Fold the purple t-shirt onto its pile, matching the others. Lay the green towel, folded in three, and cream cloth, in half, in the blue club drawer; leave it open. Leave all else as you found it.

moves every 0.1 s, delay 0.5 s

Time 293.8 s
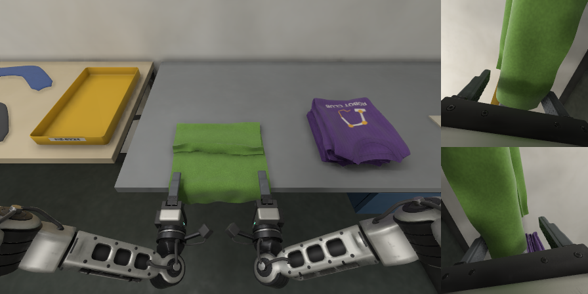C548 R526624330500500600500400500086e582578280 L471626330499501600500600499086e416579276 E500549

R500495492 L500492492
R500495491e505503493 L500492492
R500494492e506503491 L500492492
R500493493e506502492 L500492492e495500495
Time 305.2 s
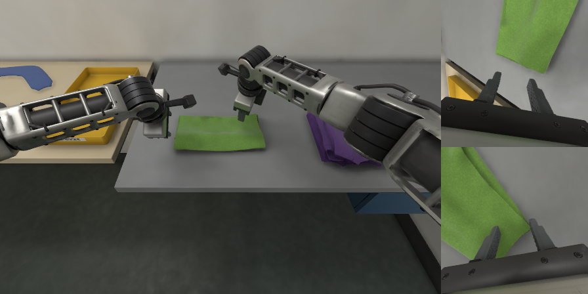C548 R518606385500593537541466585054e558548304 L461601362499582557500557418049e403550290 E500549

R491500496500513505500 L503501473509500500500
R491500497499513505505 L502501472509500500504
R491500497499514506500 L502501472509500500500
R490500497500513506504 L502502474509500500503
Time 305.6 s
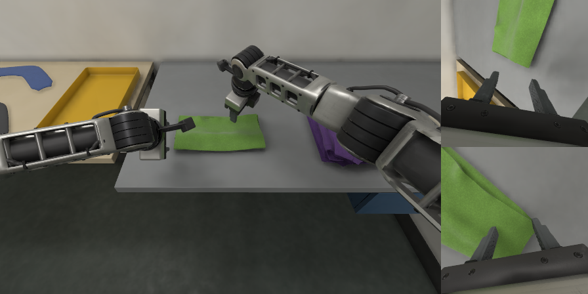C548 R514606383499593537560471575063e555549304 L462601350500574568500568426057e397553284 E500549

R491502497500513505500 L505505479511500500500e502513492
R490503497499514505504 L506509483513500500503e506516493
R490503497499514505500 L507511484513500500500e508518493
R490503497500514505504 L507511484513500500500
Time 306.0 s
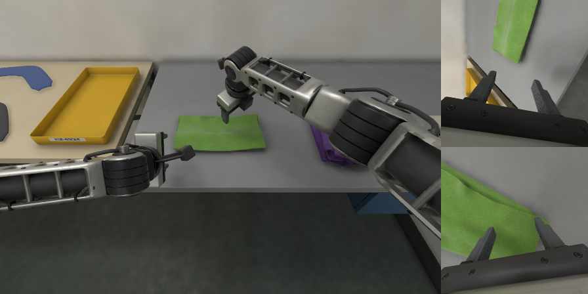C548 R510607382500593536576477561072e552550304 L463602337500563577500577437066e394557278 E500549

R490503497500514505500 L508510485513500500500
R490504497500514505504 L507510485513500501505
R490504497500513505500 L507509484514500501500
R490504497500513505500 L507510485514500500503
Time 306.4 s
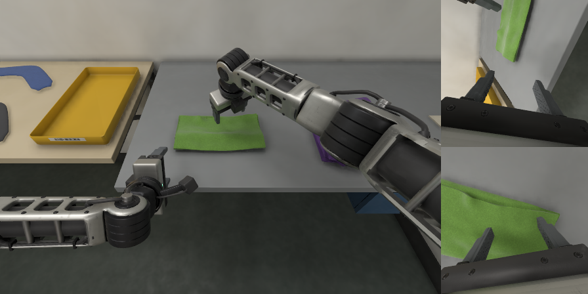C548 R505607380499594535590485541080e548550303 L465605327500547588500588453072e395565273 E500549

R493508498500512505500 L509517490513500500500
R495513499500510504500 L511525497512500500503
R497515499500509503500 L511529500512500500500
R496513499500508503500 L510527500511500500500e525516498
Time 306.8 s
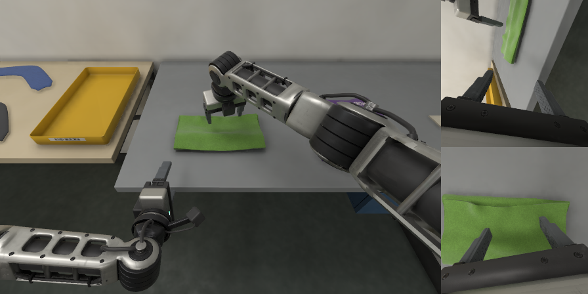C548 R501609379500594535597491524088e545551303 L468609322499531595500595469077e398571270 E500549

R498508499500505502500 L506516499506500500500
R500503500 L502505500
L500501500
R499500500500500500500
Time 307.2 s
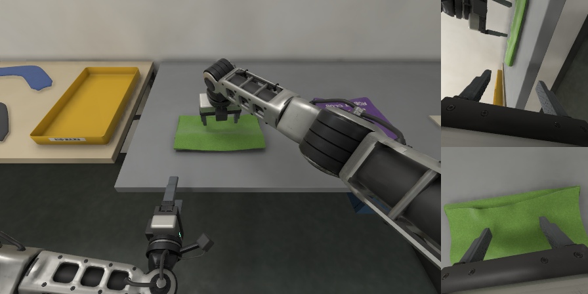C548 R499613378500594535600498507088e541552301 L472617318499512599500599488083e406580267 E500549

hold
hold
hold
R500501500
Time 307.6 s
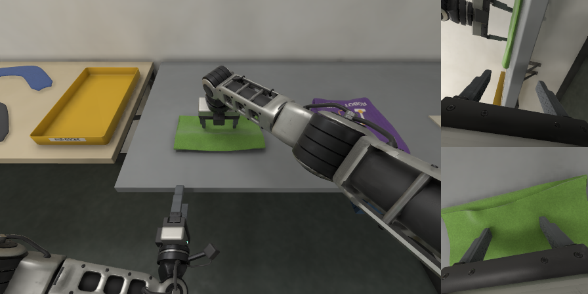C548 R498616378500594535600500501088e539553300 L474623318499504600500600496083e413585266 E500549

R500502501
R500502501
R500501501
hold
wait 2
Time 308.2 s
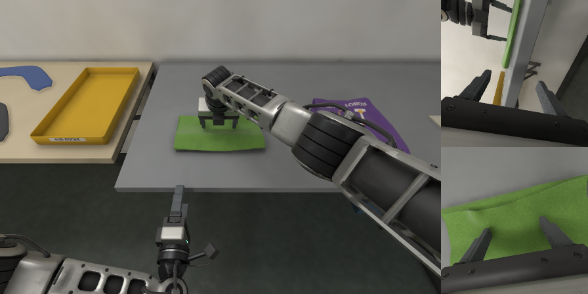C548 R498616378500594535600500501088e538553300 L474623318499504600500600496083e412585266 E500549

R500504500
R501507500499500500500
hold
hold
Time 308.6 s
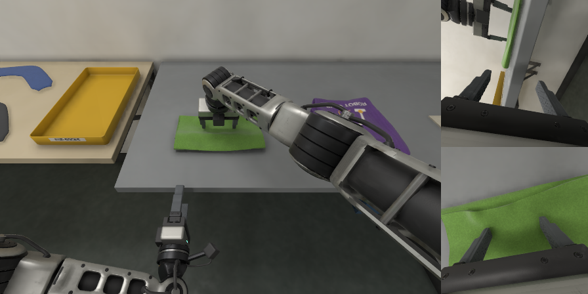C548 R498617379500594535600500501088e538553300 L474623318499504600500600496083e412584266 E500549

hold
hold
hold
R500502500
hold
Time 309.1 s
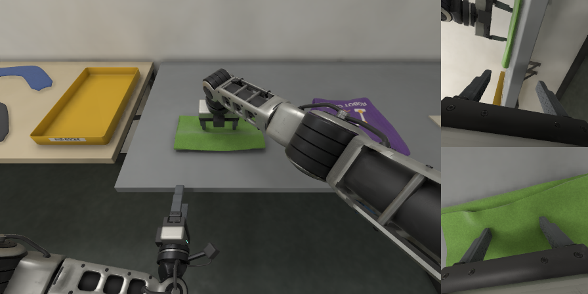C548 R498618379499594534600500501088e536553300 L474623318499504600500600496083e412585266 E500549

hold
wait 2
R498502495499500500500
R493502486498500500500
R489504479497500500500
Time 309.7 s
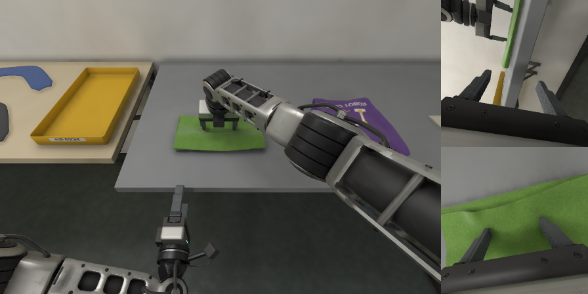C548 R498619379500594534600500501088e536553300 L474623318499504600500600496083e412584266 E500549

R487505477496500500500
R487506477496500500500
R487507477496500500500
R488508476496500500500
R488508475495500500500
